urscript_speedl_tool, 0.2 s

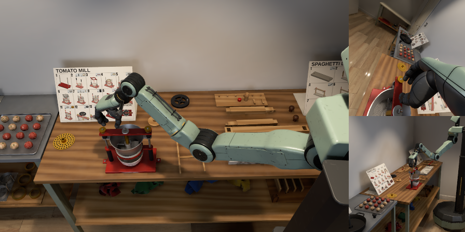R -282 867 811, -1 100 1, -93 -1 36, 37, tips 20 29 148, 30 85 149, 8 85 149, -13 48 79. Base. Camera 1948, -1 72 70, 100 2 0

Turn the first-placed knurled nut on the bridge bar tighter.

speedl(in_tool([-0.055, -0.151, -0.029, 0.02, -0.03, -0.67]), a=5)
rq_move(164)
set_thumb([0.000, 0.000, 0.000])
set_index([0.000, 0.000, 0.000])
set_middle([0.000, 0.000, 0.000])
set_ring([0.000, 0.000, 0.000])
set_base([0.000, 0.000, 0.00])
